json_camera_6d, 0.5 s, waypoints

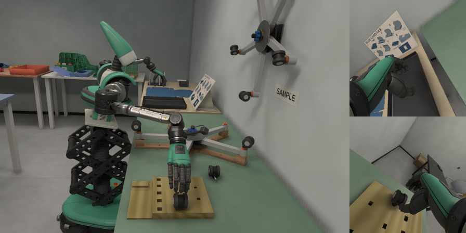R 27 231 823, -4 98 17, 12 17 -98, 56, tips 15 11 125, 21 82 125, 4 82 125, -13 83 122, -28 85 110. L -128 -263 2014, -6 95 30, -97 2 -25, 54, tips 15 -12 124, 21 -81 125, 4 -82 126, -12 -82 121, -27 -84 110. Base. Camera 590, 6 -95 -31
{"right": {"position": [0.027, 0.231, 0.823], "rotation": [0.992, 0.024, 0.124, 0.118, 0.174, -0.978], "gripper": 0.056, "thumb": [0.015, 0.011, 0.125], "index": [0.021, 0.082, 0.125], "middle": [0.004, 0.082, 0.125], "ring": [-0.013, 0.083, 0.122], "little": [-0.028, 0.085, 0.110]}, "left": {"position": [-0.128, -0.263, 2.014], "rotation": [0.247, 0.308, -0.919, -0.967, 0.023, -0.252], "gripper": 0.054, "thumb": [0.015, -0.012, 0.124], "index": [0.021, -0.081, 0.125], "middle": [0.004, -0.082, 0.126], "ring": [-0.012, -0.082, 0.121], "little": [-0.027, -0.084, 0.110]}, "base": [0.000, 0.000, 0.000]}

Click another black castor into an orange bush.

{"right": {"position": [0.024, 0.240, 0.820], "rotation": [0.996, 0.030, 0.090, 0.084, 0.162, -0.983], "gripper": 0.057, "thumb": [0.015, 0.010, 0.125], "index": [0.021, 0.082, 0.125], "middle": [0.004, 0.082, 0.125], "ring": [-0.013, 0.083, 0.122], "little": [-0.028, 0.085, 0.110]}, "left": {"position": [-0.128, -0.263, 2.014], "rotation": [0.247, 0.308, -0.919, -0.967, 0.023, -0.252], "gripper": 0.054, "thumb": [0.015, -0.012, 0.124], "index": [0.021, -0.082, 0.125], "middle": [0.005, -0.082, 0.125], "ring": [-0.012, -0.082, 0.121], "little": [-0.027, -0.084, 0.110]}, "base": [0.000, 0.000, 0.000]}
